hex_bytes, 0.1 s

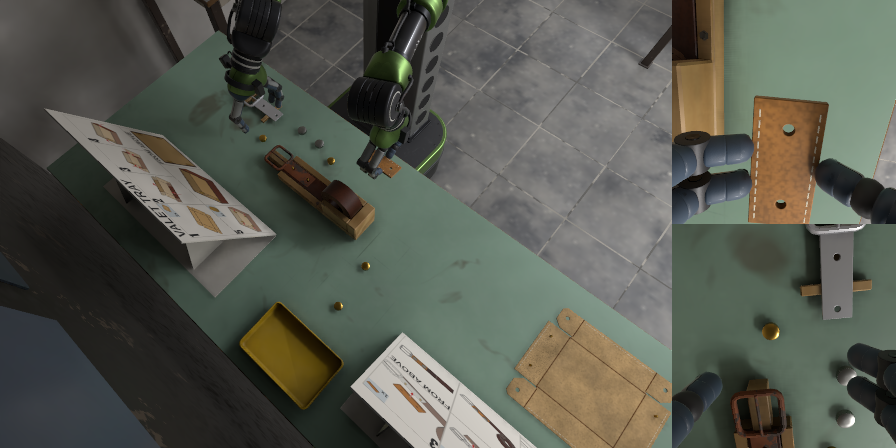R -226 803 616, 1 100 1, 67 -2 74, 80, tips 0 -49 146, 12 48 147, -12 48 147. L 51 819 479, -12 98 -16, 65 20 73, 34, tips 0 26 129, 12 -25 131, -12 -25 131. Base. Camera 903, -6 92 38, 100 6 0

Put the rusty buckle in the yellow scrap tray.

7587B183A8008008005CE8008008008008008008008008007FB7FE7FE800800800D86800800800800800800800800800800800800
